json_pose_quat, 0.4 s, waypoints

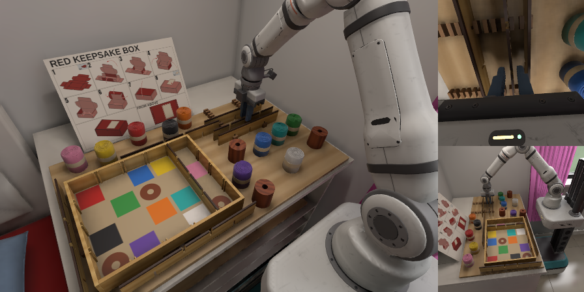R 601 -117 73, 0 0 -100, -100 -1 0, 20. Base. Camera 75 399 593, 58 -44 -68, -57 -82 5
{"arm": {"position": [0.601, -0.117, 0.073], "rotation": [0.001, -0.709, 0.705, 0.002], "gripper": 0.020}, "base": [0.000, 0.000, 0.000]}

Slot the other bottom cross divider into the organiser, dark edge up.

{"arm": {"position": [0.601, -0.117, 0.052], "rotation": [0.002, -0.709, 0.705, 0.001], "gripper": 0.000}, "base": [0.000, 0.000, -0.001]}
